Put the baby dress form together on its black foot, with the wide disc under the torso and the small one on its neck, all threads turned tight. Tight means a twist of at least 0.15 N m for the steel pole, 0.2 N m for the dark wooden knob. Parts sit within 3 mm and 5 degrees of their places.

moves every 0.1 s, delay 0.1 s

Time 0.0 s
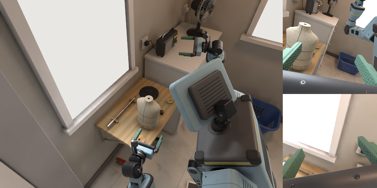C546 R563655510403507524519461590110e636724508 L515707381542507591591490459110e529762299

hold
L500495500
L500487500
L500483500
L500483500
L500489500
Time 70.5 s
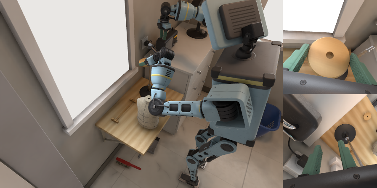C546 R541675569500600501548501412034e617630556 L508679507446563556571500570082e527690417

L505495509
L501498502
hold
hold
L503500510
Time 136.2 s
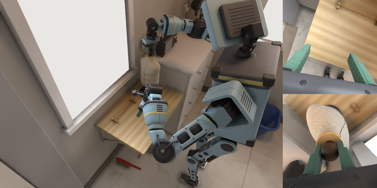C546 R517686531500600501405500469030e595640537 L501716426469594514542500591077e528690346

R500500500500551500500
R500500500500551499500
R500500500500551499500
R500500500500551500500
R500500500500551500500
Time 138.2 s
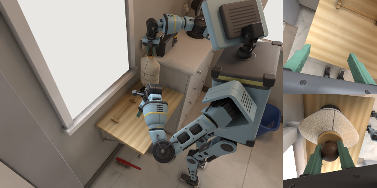C546 R517686531500600501590500457030e595634535 L501716426469594514542500591077e528690346

R500500501500535500500
R500500501500523500500
R500500501500515500500
R500500501500510500500
hold
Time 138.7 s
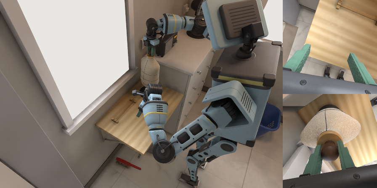C546 R517686531500600501565501424030e595634535 L501716426469594514542500591077e528690346

hold
R500500501500508500500
R500500501500515500500
R500500501500511500500
hold
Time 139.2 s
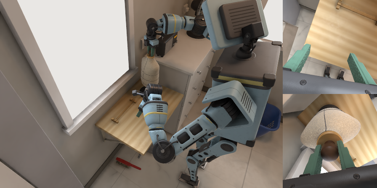C546 R517686531500600501553501415030e595633535 L501716426469594514542500591077e528690346

hold
R500500501500501500524
hold
hold
hold
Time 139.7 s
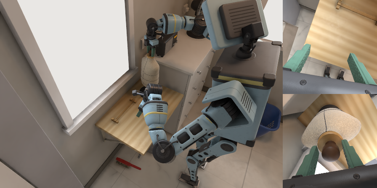C546 R517686532500600501552501415054e595633535 L501716426469594514542500591077e528690346

R500498499
R500489499
R502479500
R509470500501500502500e513478506
R518467502501500505500
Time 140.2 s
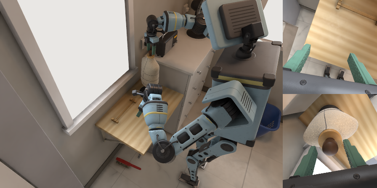C546 R519678532499600502552502415054e597628536 L501716426469594514542500591077e528690346

R527474504502500507500
R532484504502500509500
R535491503502500510500
R536492503503500510500
R535493503503499509500e547480518
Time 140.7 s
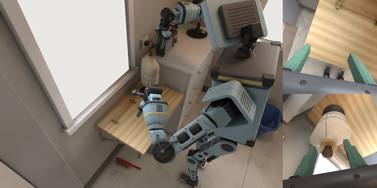C546 R536668534481598507550516415054e621617552 L501716426469594514542500591077e528690346

R527496502502499507500e538472503 Le501500500
R517497501501500504500e525475495
R507499500e512487496
L500501500500500500500
hold
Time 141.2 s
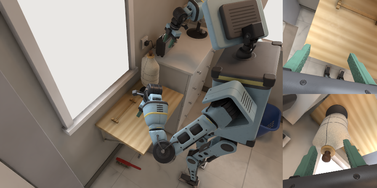C546 R545667534474596509549522416054e633608552 L501716426469594514542500591077e528690346

hold
L500500500
hold
R500500500
hold
